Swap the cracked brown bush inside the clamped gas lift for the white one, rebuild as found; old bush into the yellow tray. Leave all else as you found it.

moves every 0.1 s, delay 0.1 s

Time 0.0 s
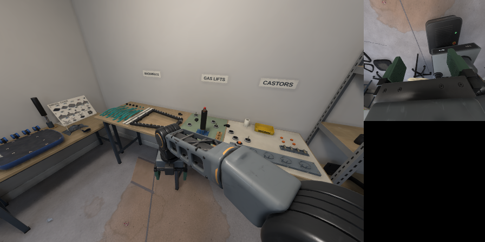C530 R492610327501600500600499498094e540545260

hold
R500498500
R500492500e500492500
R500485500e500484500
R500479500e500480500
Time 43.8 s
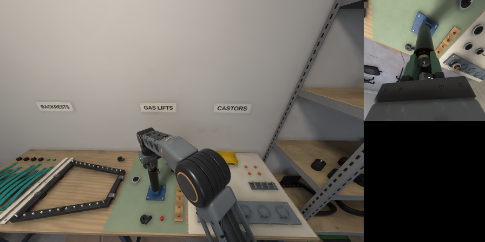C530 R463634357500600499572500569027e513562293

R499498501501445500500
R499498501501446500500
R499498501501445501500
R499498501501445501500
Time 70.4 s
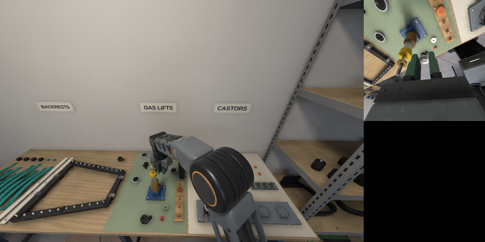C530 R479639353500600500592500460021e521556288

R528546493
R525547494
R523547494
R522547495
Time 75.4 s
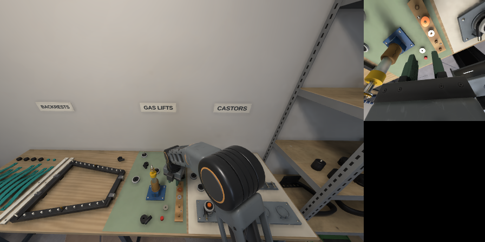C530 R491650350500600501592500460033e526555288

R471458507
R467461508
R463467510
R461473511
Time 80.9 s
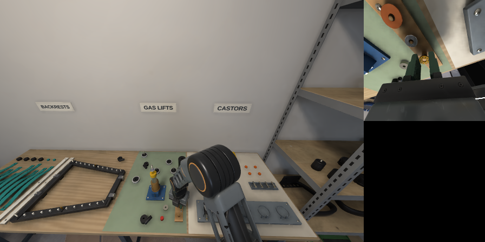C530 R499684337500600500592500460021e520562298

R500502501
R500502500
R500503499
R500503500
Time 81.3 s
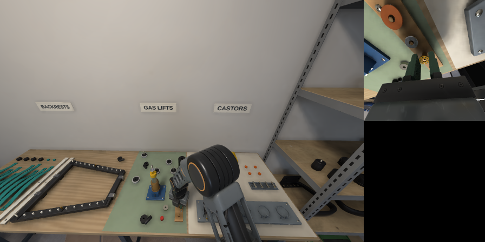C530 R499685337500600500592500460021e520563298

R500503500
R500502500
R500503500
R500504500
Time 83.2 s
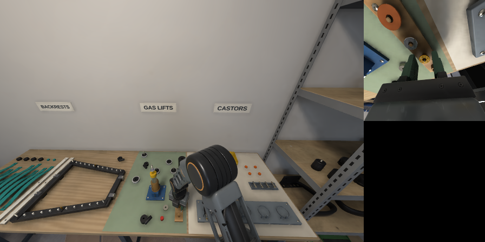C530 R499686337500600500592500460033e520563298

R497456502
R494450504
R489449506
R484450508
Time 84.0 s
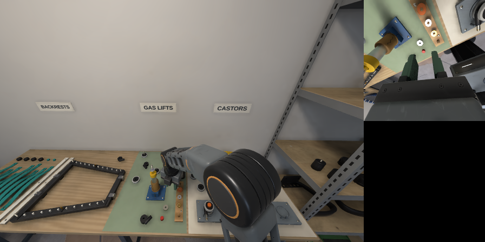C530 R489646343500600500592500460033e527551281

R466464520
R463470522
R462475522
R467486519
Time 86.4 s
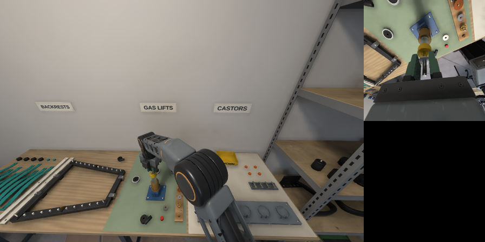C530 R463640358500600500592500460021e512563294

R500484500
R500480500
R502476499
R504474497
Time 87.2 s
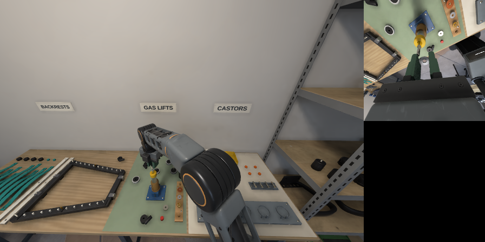C530 R467628354500600500592500460021e517558289

R530532474
R529535474
R527537476
R525539478
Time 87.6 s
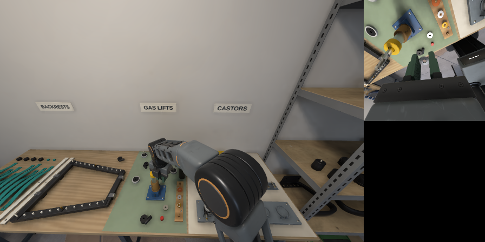C530 R479641343500600500592500460021e524552282

R524541479
R522542481
R521543482
R520544482
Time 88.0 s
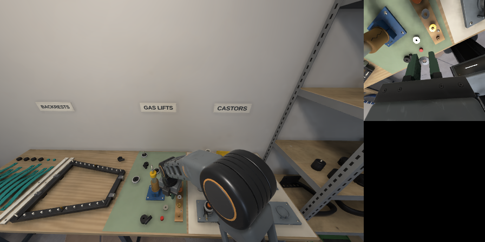C530 R490659334500600500592500460021e525552282

R518543484
R515542487
R508533493
R503523497
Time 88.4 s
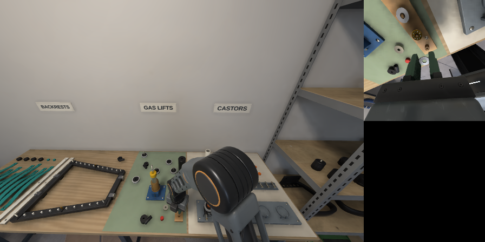C530 R498678327500600500592500460021e522556289

R501513499
R500506500
hold
hold
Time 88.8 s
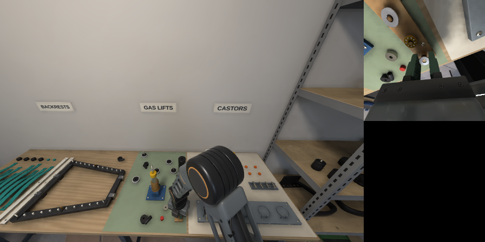C530 R499685326500600500592500460021e519559293

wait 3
R500501500
R500503500
R500505500
R500504500
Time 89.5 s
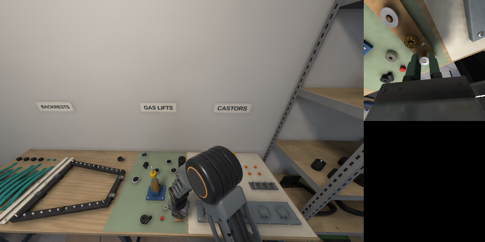C530 R499686326500600500592500460021e519560293

R500502501
R500502501
R500503500
R500504500
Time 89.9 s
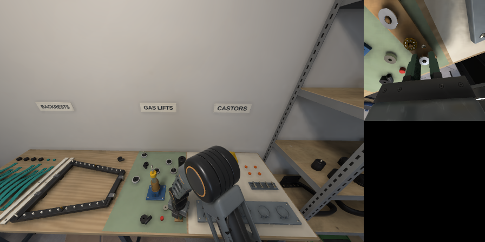C530 R499687326500600500592500460021e518561295

R500504500
hold
R500500500
hold
hold
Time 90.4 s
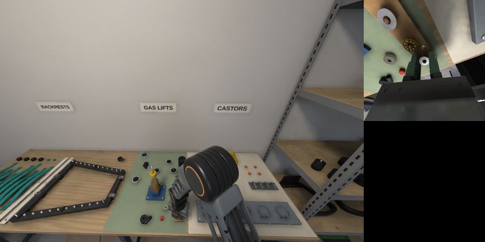C530 R498688326500600500592500460021e518561295

hold
hold
hold
R500500500500500500512
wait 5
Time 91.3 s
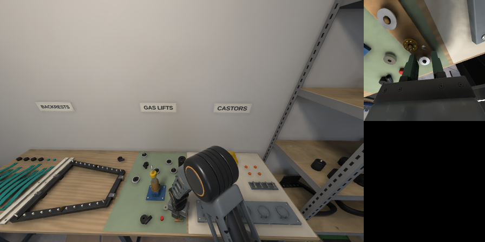C530 R498688326500600500592500460033e518561295

R500495500
R500487500
R500478499499503503519
R498472499496509509500
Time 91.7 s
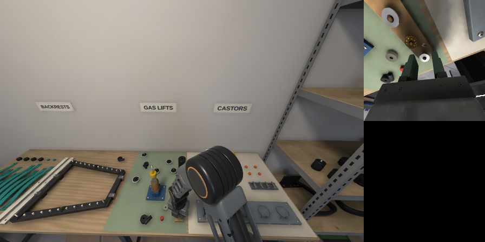C530 R498684326499600500591501459033e519560293

R497467500493516515500
R494461502491522520500
R491458506490525523500
R487458511489526524500
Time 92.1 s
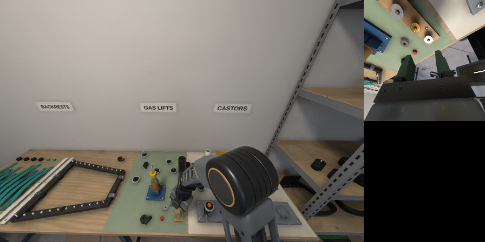C530 R496668326474596493575516435051e529553285

R484460516489526524500
R482461521490526524500
R480466524490526524500
R479473527489526524500
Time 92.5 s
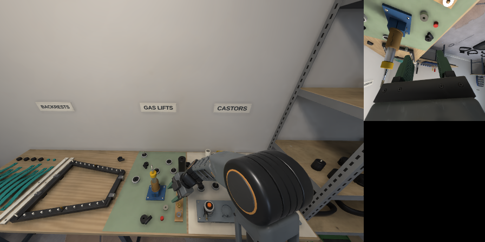C530 R489651334439579497536524410052e536549280

R477483531489525524500
R476492534490525524500
R474499533490525523500
R472502528490524522500
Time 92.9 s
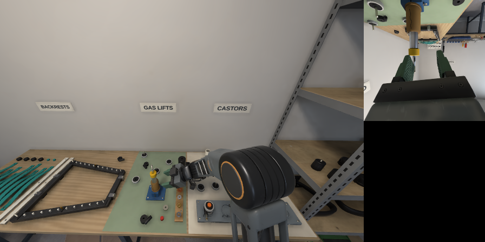C530 R479644348417553515491513401052e535552286

R470503522492519517500
R468502516496510509500
R471501510498504504500
R477501507
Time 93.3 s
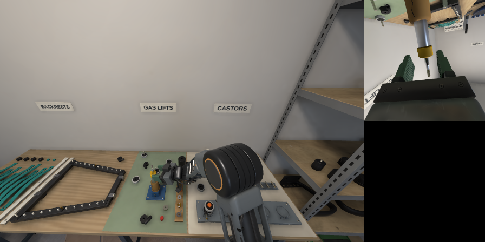C530 R466645357412537530468500405052e529557294

R485501504500500500500
R492501502
R496500501
hold
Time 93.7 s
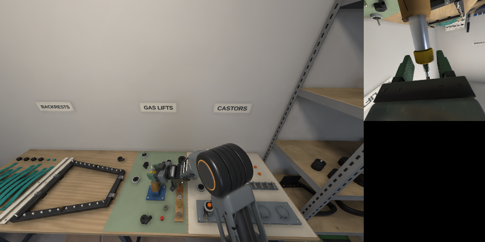C530 R460645359412537530467500405052e525559296

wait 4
R501500499
R501500498500500500460
R501500499500500500460
R500500499500500500460
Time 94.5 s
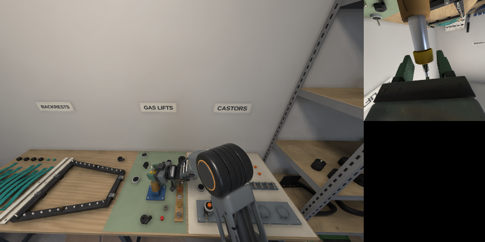C530 R460645358412537530467500405052e525559296

R500500500500500500460
R500500500500500500461
hold
R500499500
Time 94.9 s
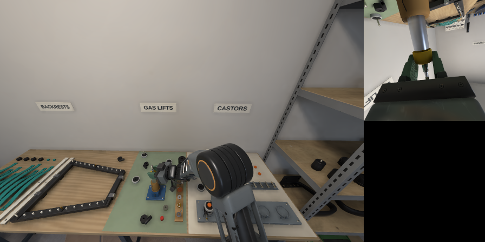C530 R460645358412537530467500405033e525559296

R500492500
R500483500
R500476500
R500472499
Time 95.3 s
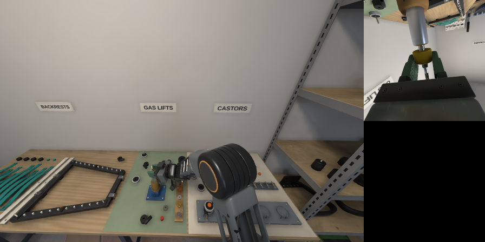C530 R460641358412537530467500406033e526558294

R500466499
R500461499
R499464498
R497474495500499500500
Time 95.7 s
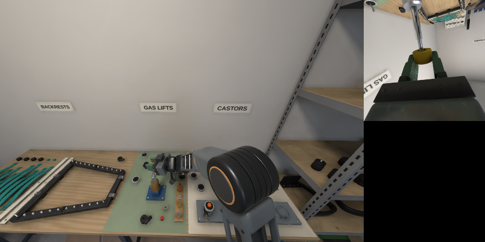C530 R460627358412537530467500406033e530552285

R493491488
R488507481500499500500
R482521474
R478530471500498500500
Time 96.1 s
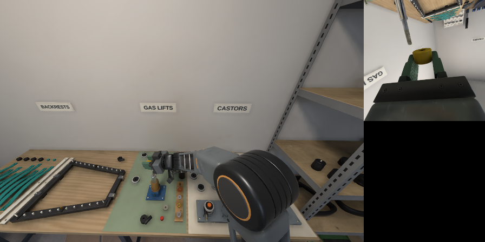C530 R457622353412537529468500405033e531550280

R474535474
R472537479500498500500
R471539485
R470540491500499500500
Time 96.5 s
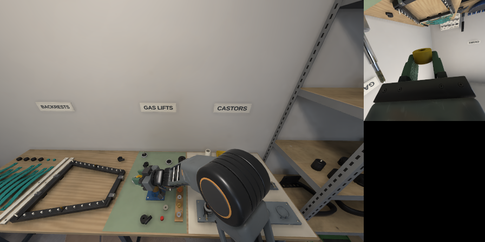C530 R446637342411538527471500404033e523553283

R469541496500499500500
R469541500500498500500
R469540503
R469540505500499500500
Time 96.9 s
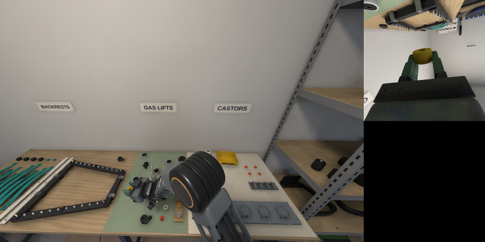C530 R432655339411538525473500404033e508565293

R469540504500499500500
R470539504500499501500
R475539504500499501500
R481539503500499500500
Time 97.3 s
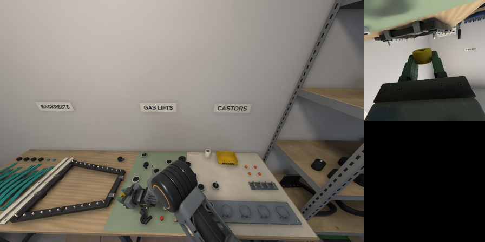C530 R418673341410537524474500403033e495581299

R490531502500499500500
R497521501
R501511501
R501505501
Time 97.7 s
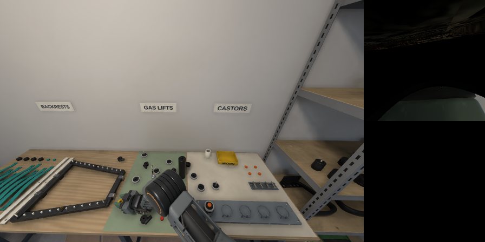C530 R413687341410537522476500403033e489594302

hold
hold
R500501500500500499519
hold
hold
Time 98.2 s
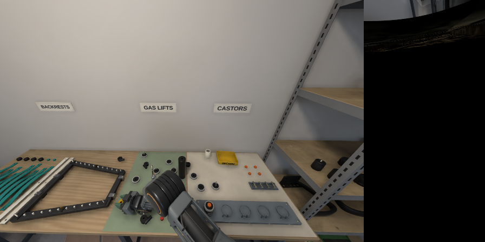C530 R413688342410537523476500403033e489595303

hold
hold
hold
R501495500
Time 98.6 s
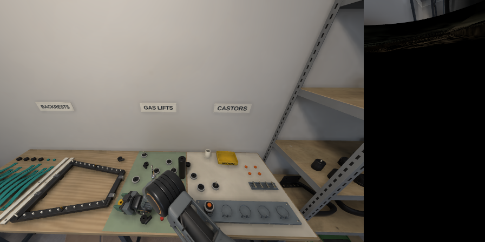C530 R413688342410538523476500403052e489595303

R501486500
R501473500500500500510
R503459500
R511453498500501500500
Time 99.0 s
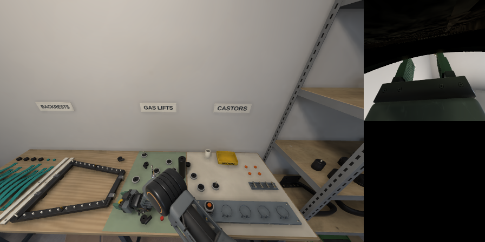C530 R413682342410538523476500403052e491590301

R522454496500502500500
R532462494
R541471493500501500500
R547479492
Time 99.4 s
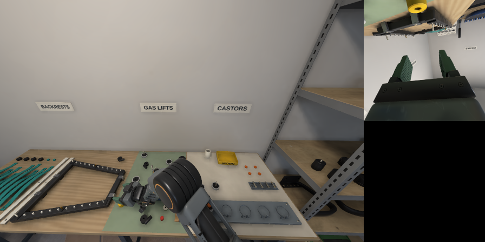C530 R422662340411538524474500403062e501572296

R550484491500501500500
R552487491
R552489492500501500500
R552494496
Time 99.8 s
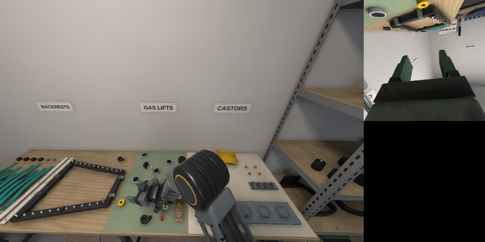C530 R444654336411538526472500404062e514561291

R553500502500501500500
R552508510
R548516517500501500500
R541522523500502500500
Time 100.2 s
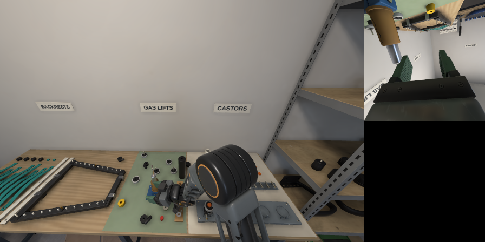C530 R467654337411538527471500404062e526557293

R531525527
R513522528499501500500
R491516527500502500500
R473509523
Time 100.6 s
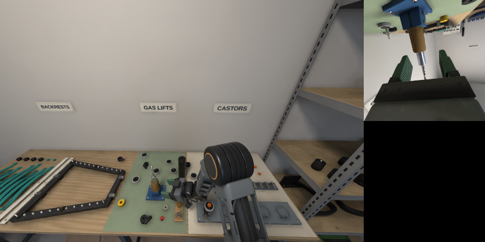C530 R479663348412537529469500405062e531565305

R461504519500501500500
R461501515
R470499510
R482499506
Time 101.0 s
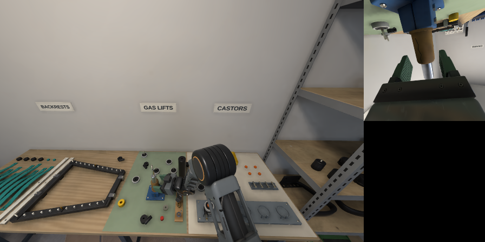C530 R465666356412537530468500405062e523570308

R491499503
R496500501
hold
hold
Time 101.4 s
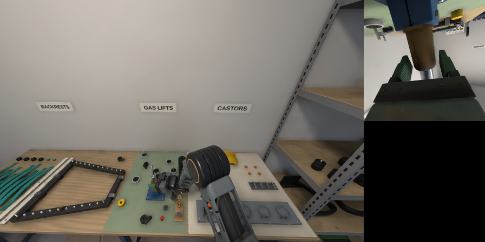C530 R460666358412537530467500405062e520571308

hold
R500500500500500500460
R500500500500500500460
R500500500500500500460
R500500500500500500460
R500500500500500500460
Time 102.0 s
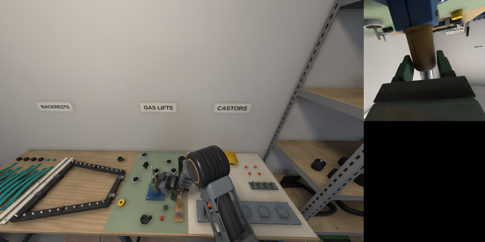C530 R460666358412537530467500405048e520571308

R500500500500500500490
R500495500500500500490
R500486500500500500490
R501477500
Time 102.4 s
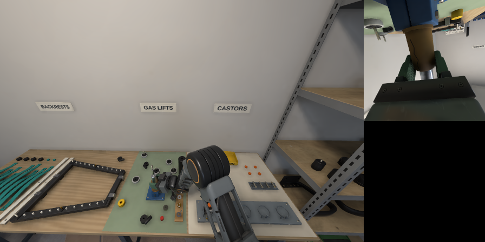C530 R460665358412537530467500405043e520571308

R501471500
R500468500
R500468500
R500468499
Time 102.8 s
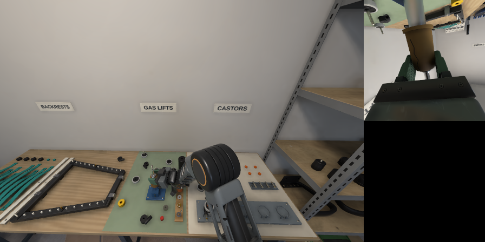C530 R460653358412538530467500406043e523564301

R500468500
R500467500
R500465500
R500460500
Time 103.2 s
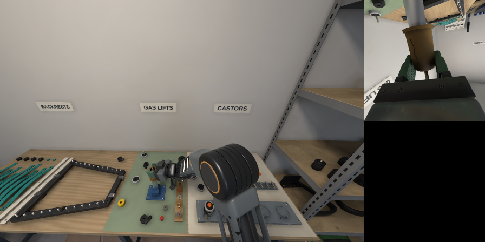C530 R460639358412538530467500405043e527556292

R500453500
R500450500
R501453500500501500500
R506465503500503500500
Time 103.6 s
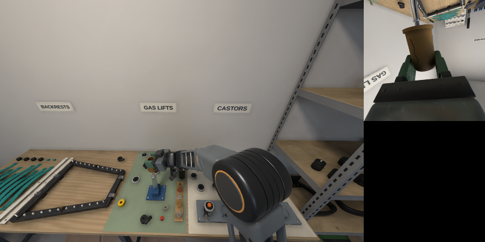C530 R460619358412538530467500406043e532550281

R515480508500505500500
R527494514500506500500
R538503520500507501500
R545508523500508500500
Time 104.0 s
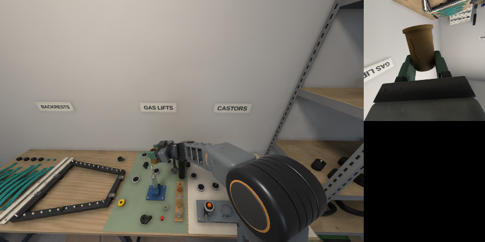C530 R467609362415538536461500408043e536548275

R548511524500509500500
R548511524500509500500
R548511525500509500500
R548512525500509500500
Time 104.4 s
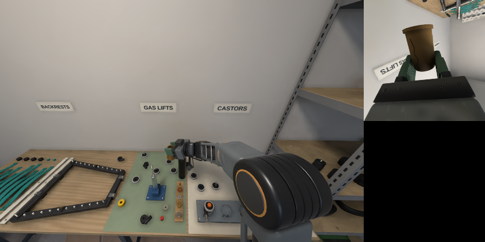C530 R487614372420537547450500414043e540549279

R548513524500509500500
R548514524500509500500
R548514524500509500500
R547514524500509499500
